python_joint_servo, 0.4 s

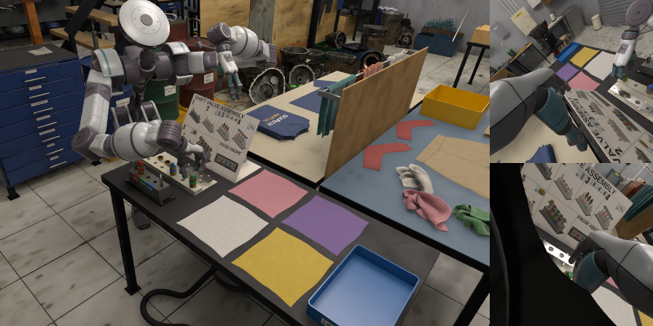R joints 102 26 -47 76 94 -98 -61, 812 -75 98, 1 0 -100, -28 96 0, 50, tips 21 23 153, 30 93 155, 6 93 155. L joints 138 57 -68 125 79 -98 64, 637 193 344, 0 0 -100, -100 0 0, 119, tips 22 14 152, 30 -130 154, 6 -130 154. Torso joints 288. Base. Camera 1962 -605 941, -69 48 -53, 54 84 5
right.servo_j([1.783, 0.450, -0.817, 1.333, 1.643, -1.706, -1.065])
right.gripper.move(0.050)
right.move_thumb(0.021, 0.023, 0.153)
right.move_index(0.030, 0.093, 0.155)
right.move_middle(0.006, 0.093, 0.155)
left.servo_j([2.404, 0.991, -1.184, 2.174, 1.384, -1.714, 1.124])
left.gripper.move(0.119)
left.move_thumb(0.022, 0.014, 0.152)
left.move_index(0.030, -0.130, 0.154)
left.move_middle(0.006, -0.130, 0.154)
torso.move(0.288)
base.move(0.000, 0.000, 0.000)

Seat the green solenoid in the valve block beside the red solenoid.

right.servo_j([1.742, 0.461, -0.842, 1.336, 1.626, -1.657, -1.103])
right.move_thumb(0.022, 0.022, 0.153)
right.move_middle(0.006, 0.093, 0.154)
left.servo_j([2.406, 0.991, -1.183, 2.174, 1.386, -1.715, 1.123])
torso.move(0.287)
